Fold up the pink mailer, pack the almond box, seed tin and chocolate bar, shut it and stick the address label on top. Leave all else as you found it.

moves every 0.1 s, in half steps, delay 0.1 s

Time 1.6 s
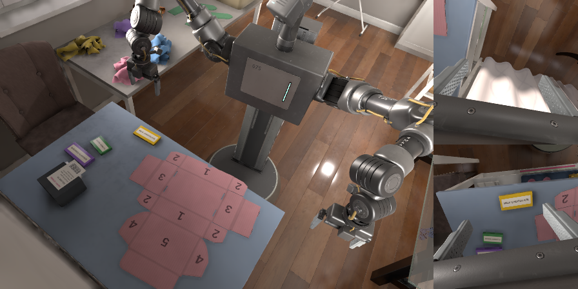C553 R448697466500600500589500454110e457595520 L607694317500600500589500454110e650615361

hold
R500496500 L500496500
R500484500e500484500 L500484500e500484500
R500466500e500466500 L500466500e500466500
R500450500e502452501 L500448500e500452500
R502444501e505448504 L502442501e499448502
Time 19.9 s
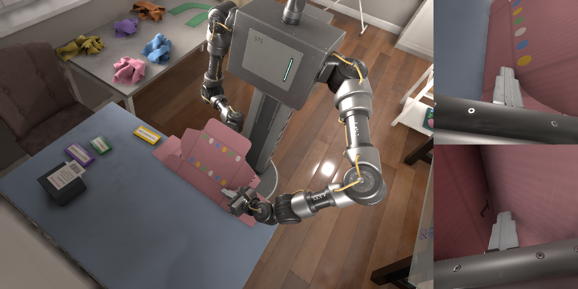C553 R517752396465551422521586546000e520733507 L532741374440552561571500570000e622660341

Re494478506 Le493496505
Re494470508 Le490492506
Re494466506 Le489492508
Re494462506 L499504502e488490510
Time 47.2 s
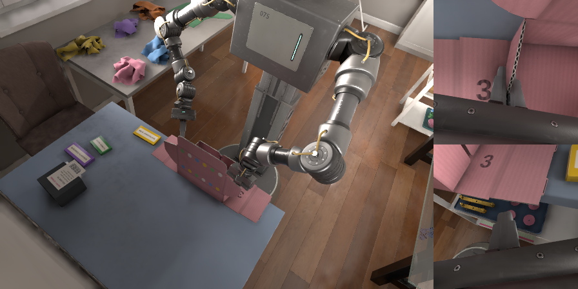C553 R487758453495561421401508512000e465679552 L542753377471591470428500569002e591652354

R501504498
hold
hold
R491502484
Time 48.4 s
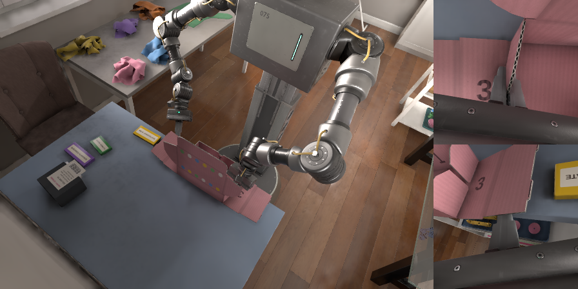C553 R482750446495556417405523522000e462677551 L542753377471591469427500569002e592652354

R541422461505524435516
R542440450514512444500
R538458445521498457528
R534474441526492477500
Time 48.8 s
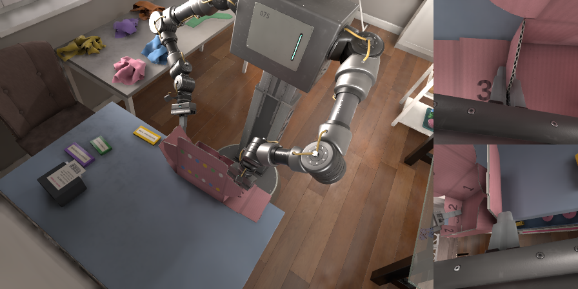C553 R490735440504557418426557536003e458673549 L542753377471591469427500569002e592652354

R533486438528494494513
R536498435528496506500
R534506436525498513500
R523514444523498517500
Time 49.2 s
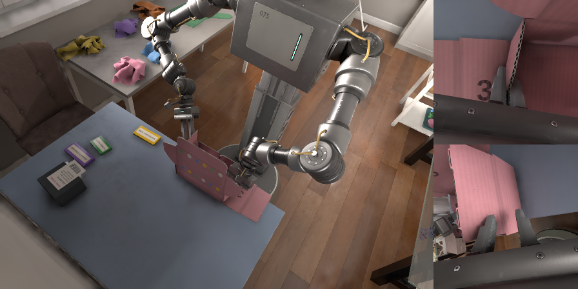C553 R496731429512570429430557544030e452674533 L542753377471591469427500569002e591652354

R508520455523500517500
R499526463523500517500
R494532469525500518497e501498392
R491540470525500525500
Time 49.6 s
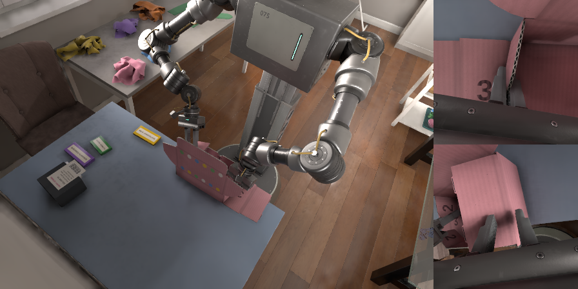C553 R499734421505580440425542551031e452677513 L542753377471591469427500568002e591652354

R488542471522500527500
R491534479517500520500
hold
hold
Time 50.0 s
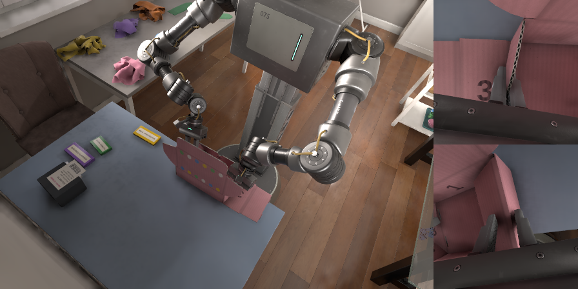C553 R498739416493587451420524555028e454677495 L542753377471591469427500568002e591652354

hold
hold
hold
hold
R490526477509496514506
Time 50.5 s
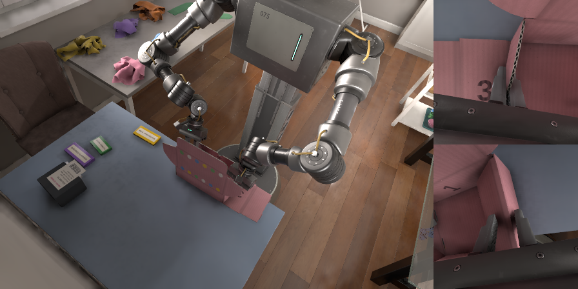C553 R498740416492588452420523556028e455678493 L542753377471591469427500568002e591652354

R482544457515492524500
R479556450519494528500
R480556465520498526488
R483538484513498518500
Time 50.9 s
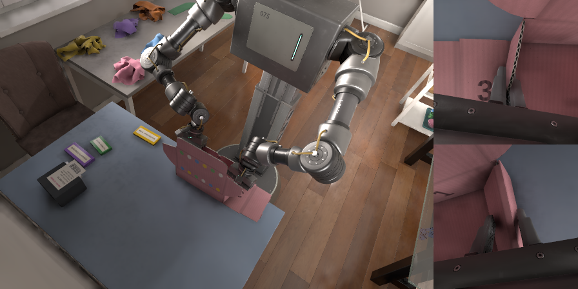C553 R496745410483589458416510554034e459679484 L542753377471591469427500568002e591652354

R485518499504498509490
R483504507
R485500508
R486500506502502501490
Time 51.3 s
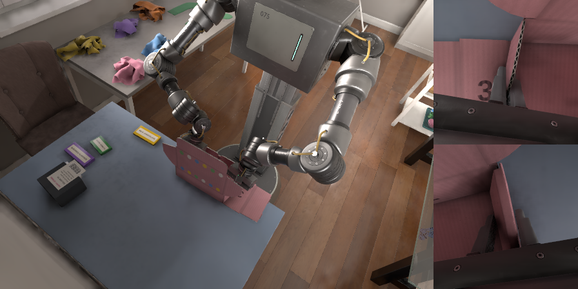C553 R493750409477590462415500553027e462679479 L542753377471591469427500569002e591652354

R489502503504502502490
R492502503502500501475
hold
hold
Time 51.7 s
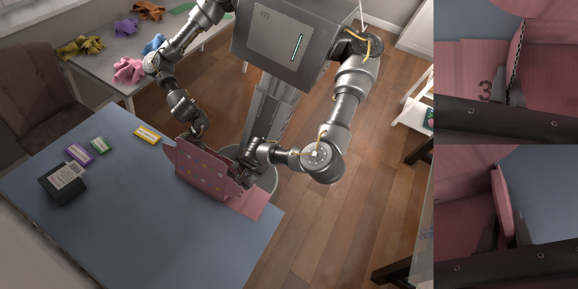C553 R492749409477590463416501554017e461679480 L542753377471591469427500569002e591652354

R502504496
hold
hold
hold
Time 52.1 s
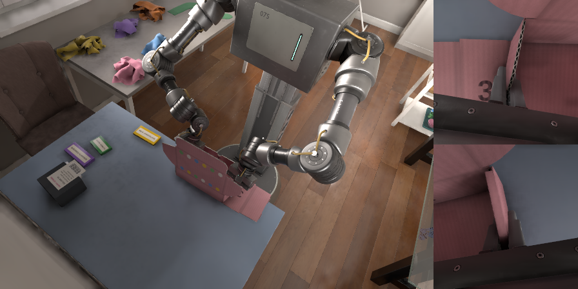C553 R491750410476590463415500553009e461679481 L542753377471591469428500569002e591652354

R502510496500502500508
R502516496
R501524498
R501530498
R501532498501502498508
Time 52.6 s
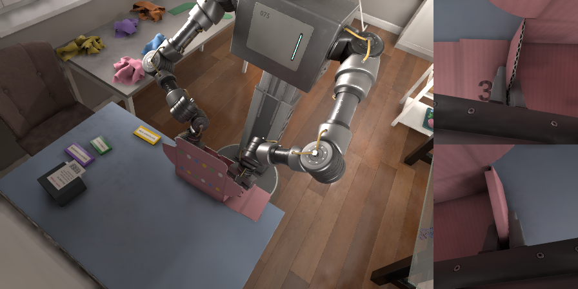C553 R491750410476590463415500553010e461679481 L542753377471591469428500569002e591652354

R501530498
R499528497
R499526497496500503500
hold
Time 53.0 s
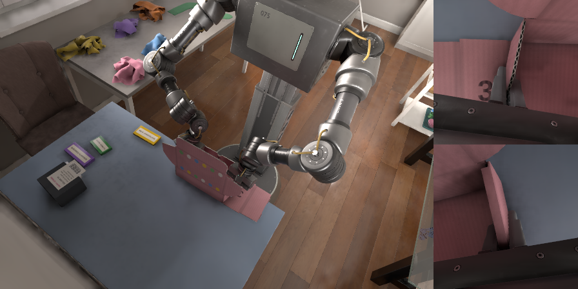C553 R492752410478591465416500554010e461679480 L542753377471591469427500569002e591652354

hold
R500514496496500503490 L498508499501496498512
R501506498499500502500 L498504499501490498532
R501504498 L502496496501490498500
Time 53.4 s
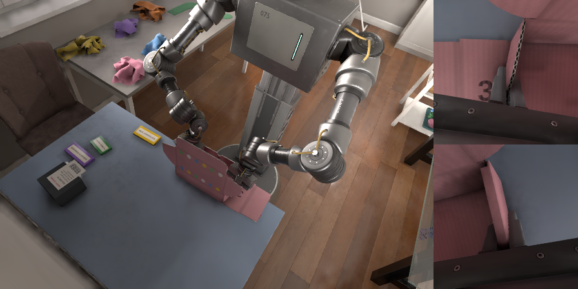C553 R492752410478591466416500554010e462679480 L542753377471591469427500569002e591652354

L509480491499494497540
L528438481498498499534
L544404473499504497522
L546412472499528486500
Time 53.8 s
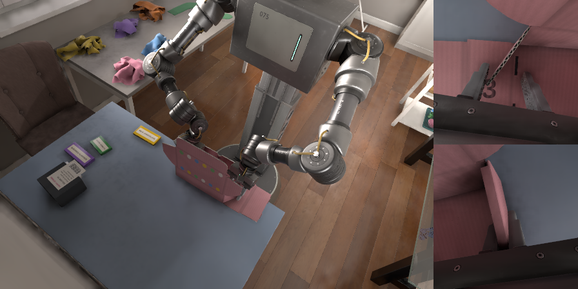C553 R492752410478591466416500554009e462679480 L544748376473591468424501565058e592650352

L543440478499554472505e525418466
R499504497500502500500 L548458482506574476500
L551462489517582489507
L546472499520586506500
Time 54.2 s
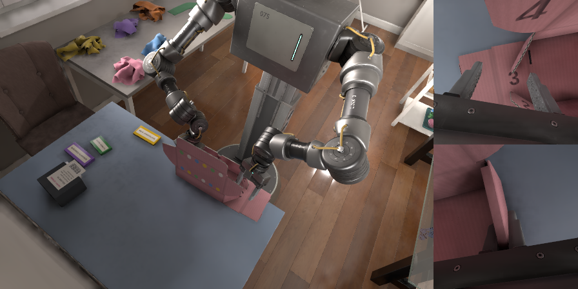C553 R492752410479592466416500554009e462679480 L553734372477594476447508585070e600635345

L530490511520588517506
R502504501 L518540514517588518500
L508588511516586513500e543550509
L503600504508586520500e526566516
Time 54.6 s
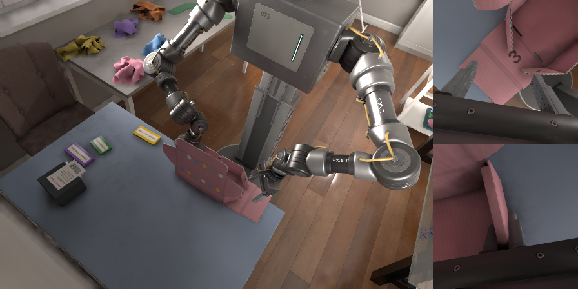C553 R492752410478592466416500554009e462679480 L560733373465594505502495600083e628633340

R497504501 L496578498498584533500e529562518
L501542494495558531500e534542513
L500516496
hold
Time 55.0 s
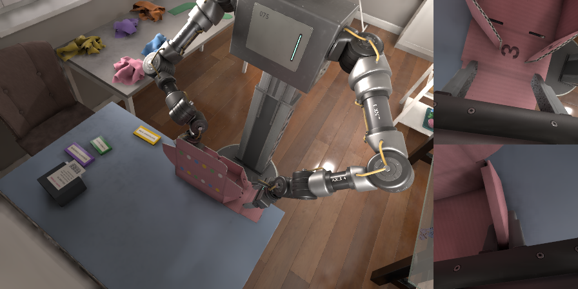C553 R492752410478592466416500554009e462679480 L560748373459588526552499585083e632644343

R499504502497500501500
L497500501500500500500
hold
hold
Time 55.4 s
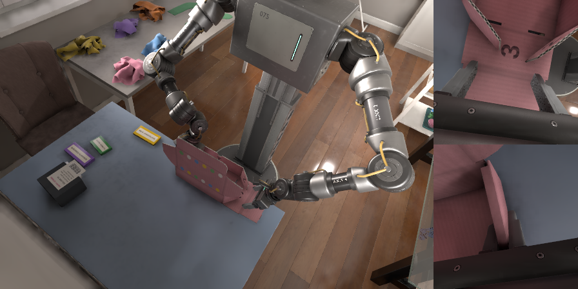C553 R492752410479592466416501554009e462679480 L560748373458587526554500584083e633644343

L487508507500500500496
L474514516502500501478
L463512523
L460504524500500500460
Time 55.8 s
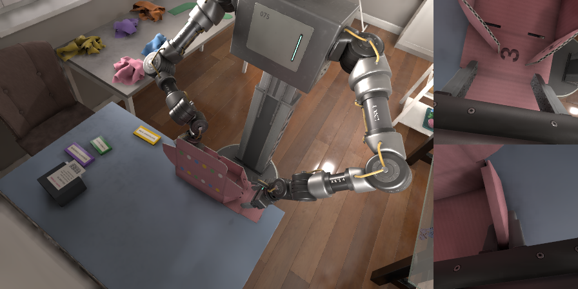C553 R492752410479592466416500554009e462679480 L558750374458587527554500584082e631646344

L457500525
L456500529500498500478
L452500531
L448500534500500500506
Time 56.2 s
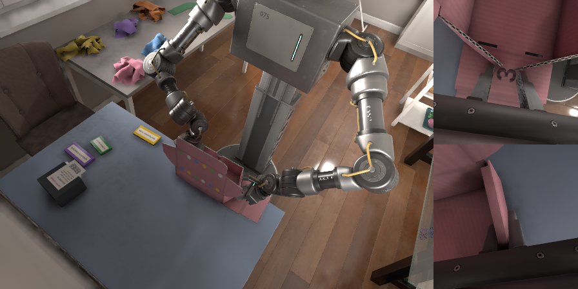C553 R492752410479592466416500554009e462679480 L550750379458587527554500584031e624648345

L448500534
L452500531500500500526
L458500528
L464500522500500500537
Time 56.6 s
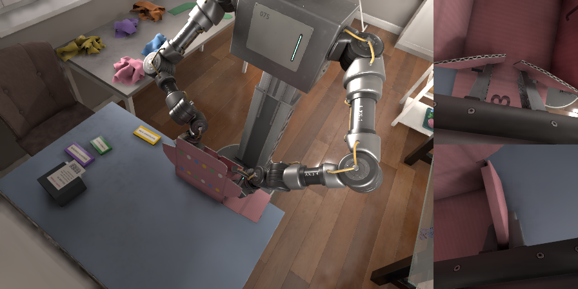C553 R492752410479592466416500554009e462679480 L540750385458587527554500584047e615651347

L470498518
L474498516500500500532
L481500510e479498505
L487500507500500500512
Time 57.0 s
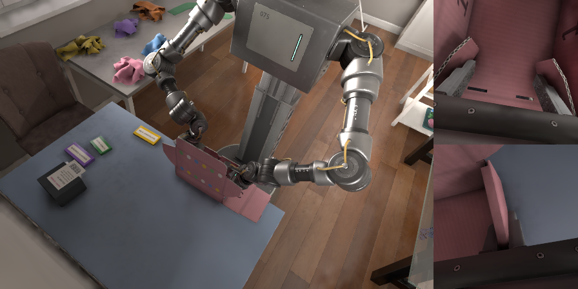C553 R492752410478592466416500554009e462679480 L535750389458587527554500584098e609652348

L494500503
R500504500 L495500502
hold
L498500499500500500490
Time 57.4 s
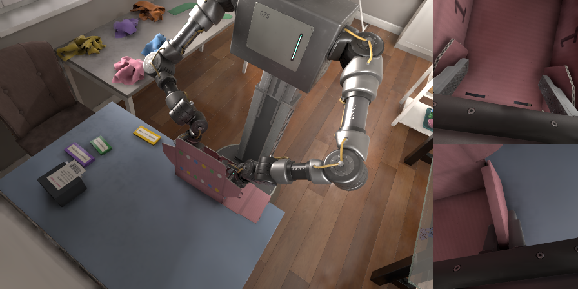C553 R492752410478592467416500555009e462679480 L533750390458587527554500584109e606652349

L501500498500500500490
L506502497500500500490
L514502491
L524502485500500500490
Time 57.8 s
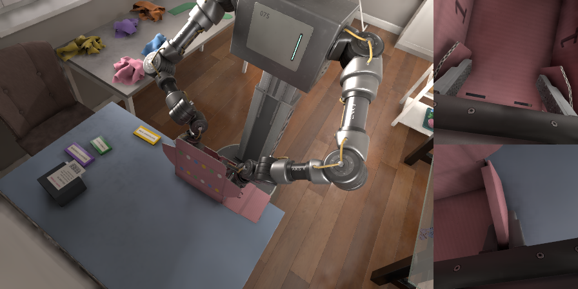C553 R492752410478592466416500555009e462679480 L533750390458587527554500584099e607652348

L535500476500500500490
L547498471500500500490
L559490461
L566482460503498504460
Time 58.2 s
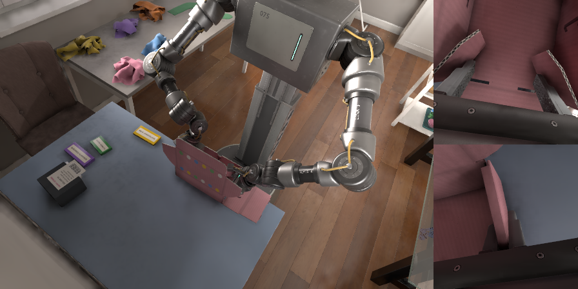C553 R492752410479592466416500554009e462679480 L539750386458587527554500584089e613650347

L557488478509482514460
L546502504516464525460
L538508518519454533460
L537504520517450536460
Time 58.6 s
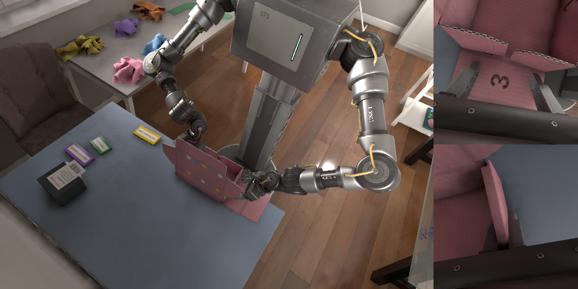C553 R492752410479592466416500554009e462679480 L550748382448582526544500590069e631651346

L538494522512450538460
L542490527508450536466e598558559
L554492531506448532500e589562567
L566504533507442526488e581568579
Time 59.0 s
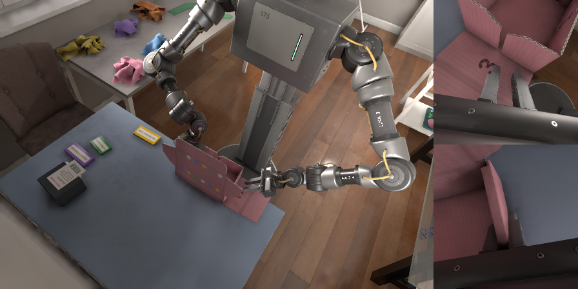C553 R492752410479592466416500554009e462679480 L558748386425565512514498599012e653662355

L575524529506440514500e565574586
L580542520507436504500e545574590
L573554498506436494500
L560554480505442491500
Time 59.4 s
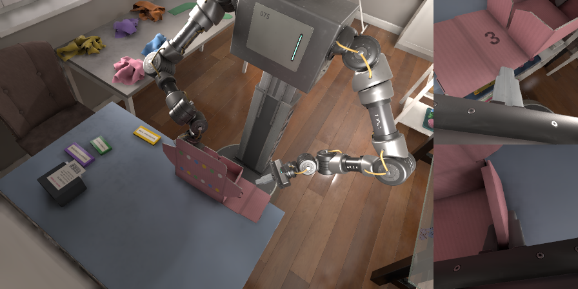C553 R492752410479592466416500554009e462679480 L572751391419556483475493597000e666675370

L536538478504462493500
L516518491502482496500
hold
hold
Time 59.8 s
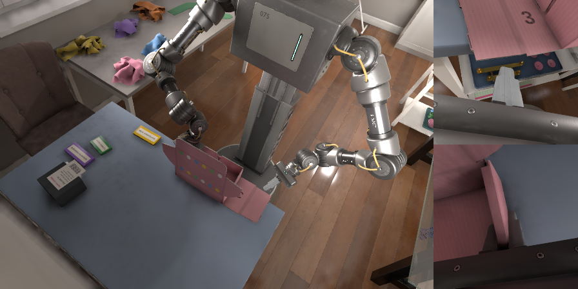C553 R492752410479592466416500554009e462679480 L580758388429560464450493586000e668682379

hold
L498500499
hold
L496500498
hold
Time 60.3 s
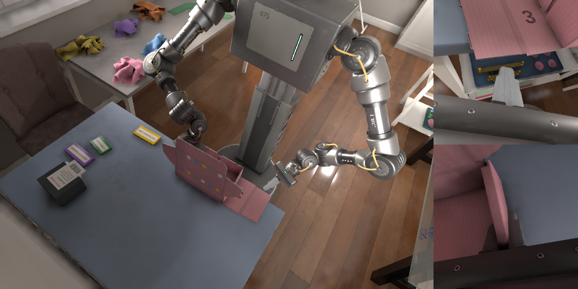C553 R492752410479592466416500554009e462679480 L580759388429560464450493586000e667682379

hold
hold
R504504509 L505500507
R508504515 L509500514
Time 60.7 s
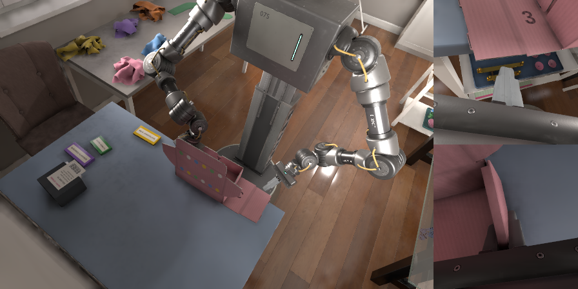C553 R492752410479592466416500554009e462679480 L580759388429560464450493586000e667682379

R512504520 L512500520
R512504520 L510500519
R509504514 L507500513
hold
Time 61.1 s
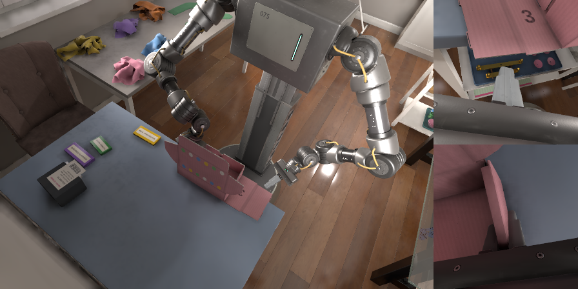C553 R494752413478592466416500554009e462680481 L582759391429560464450493586000e668683381

R501504503 L500500500
hold
hold
hold
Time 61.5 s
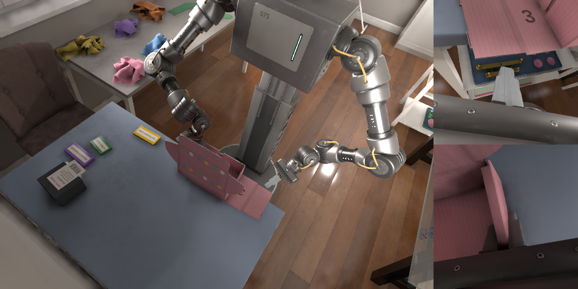C553 R494752413478592466416500554009e462680482 L582759392429560464450493586000e669683381

hold
L500500500
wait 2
L483498473
L465498446
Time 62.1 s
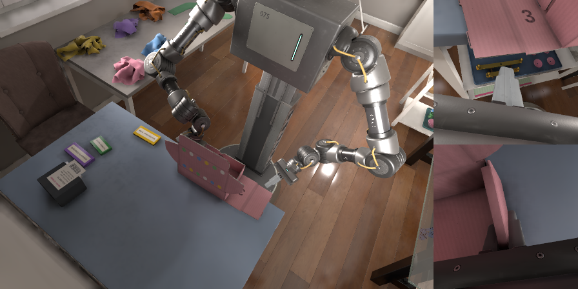C553 R494752413478591466416500554009e462680482 L582759392429560464450493586000e669683381

L463498437
L475496457501500503500e484486471
L489474478510494512500
L495448493520484522500
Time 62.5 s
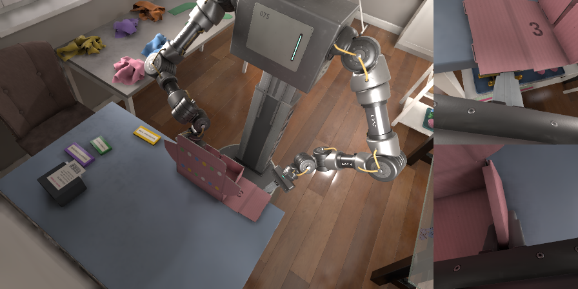C553 R493752414478592467418500557009e463681481 L576758382428560464450492586000e666680376

L491424504534476529500
L480414512544470532500
L463412519555470529500
L448420525561476521516
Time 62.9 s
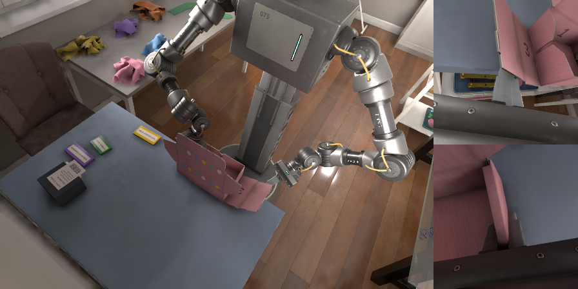C553 R494752413479592466417501556009e462681482 L574744383424554465441462571000e670676374

L439438522557490508500e474458446
L434456517548502496528
L431472511531508485500
L426484511518508478513
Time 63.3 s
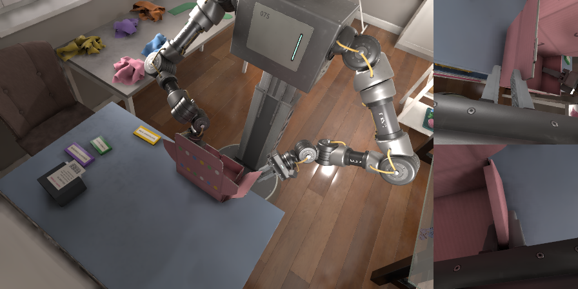C553 R493752413478592467419502558009e463681482 L563733387424562480438440550024e666670366

L425494510507504474500
L426502508501502473500
L431510507498502474500
L437520503498502474500
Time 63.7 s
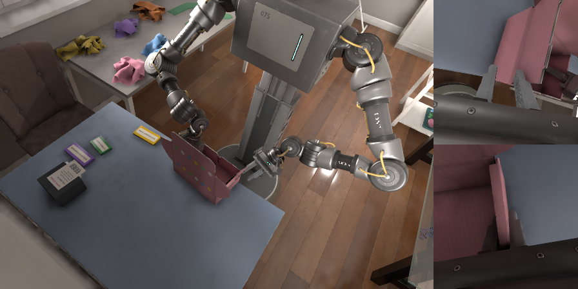C553 R492752414477592468419500559011e463681481 L552731389435574483430449550029e650666357

L461528488494500472500
L474532482493500471500e373468478
L479540480489500469500e365478494
L479542480485498469500e368492510
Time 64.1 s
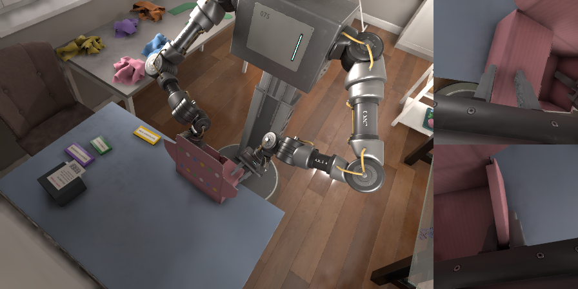C553 R493752414477592468418499557010e464681480 L544736387448583481422464552030e627661350

L484532483487498477497
hold
hold
hold
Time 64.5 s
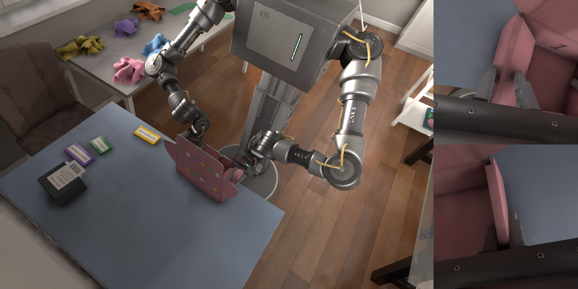C553 R493752414477592468418499557010e464681480 L542740385458587475419476553028e610660352

hold
hold
L482524486490508488506
L467542476483514477500
